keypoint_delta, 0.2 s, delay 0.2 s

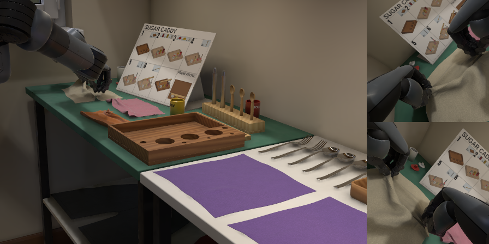R -318 425 1845, 1 100 0, 75 -1 66, 0, tips 15 35 121, 23 42 121, 6 43 120, -13 51 121. L -404 423 1985, 0 100 0, -92 0 -39, 0, tips 19 -50 118, 25 -62 126, 6 -54 124, -13 -51 121. Base. Camera 1264, 0 29 96, 100 -2 0

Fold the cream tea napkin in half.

R499498498496499496503499502t501499501i501514503m500515504r499507500 L500501500t502479488i498526489m500510495r500500500 B500500500
